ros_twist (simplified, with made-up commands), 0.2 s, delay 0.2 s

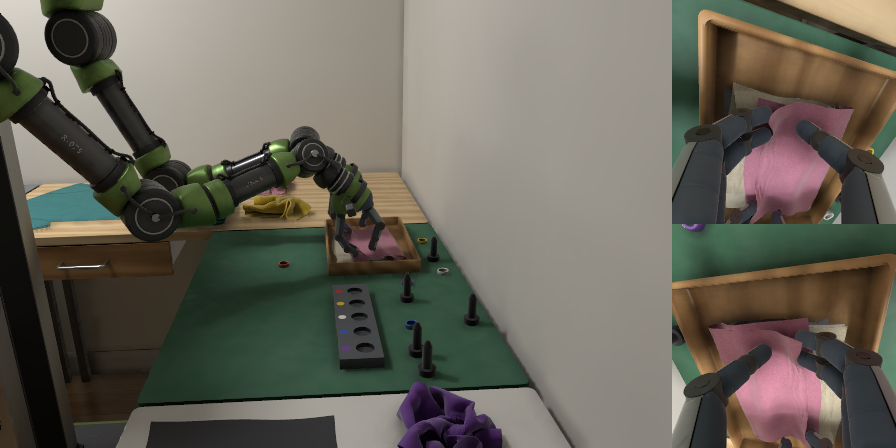R 695 40 39, 20 0 -98, -98 1 -20, 23, tips 0 -21 145, 12 19 147, -12 20 146. L 688 194 39, 20 0 -98, 97 16 20, 23, tips 0 21 146, 12 -20 146, -12 -19 146. Base. Camera 589 -1149 509, 4 94 -33, 100 -5 -2

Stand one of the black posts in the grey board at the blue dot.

right_twist: {linear: {x: -0.011, y: 0.001, z: 0.010}, angular: {x: 0.00, y: 0.00, z: 0.00}}
right_gripper: {position: 0.023}
right_thumb: {thumb_x: 0.000, thumb_y: 0.000, thumb_z: 0.000}
right_index: {index_x: 0.000, index_y: 0.000, index_z: 0.000}
right_middle: {middle_x: 0.000, middle_y: 0.000, middle_z: 0.000}
left_twist: {linear: {x: -0.011, y: 0.001, z: 0.010}, angular: {x: 0.00, y: 0.00, z: 0.00}}
left_gripper: {position: 0.023}
left_thumb: {thumb_x: 0.000, thumb_y: 0.000, thumb_z: 0.000}
left_index: {index_x: 0.000, index_y: 0.000, index_z: 0.000}
left_middle: {middle_x: 0.000, middle_y: 0.000, middle_z: 0.000}
cmd_vel: {linear: {x: 0.000, y: 0.000}, angular: {z: 0.00}}
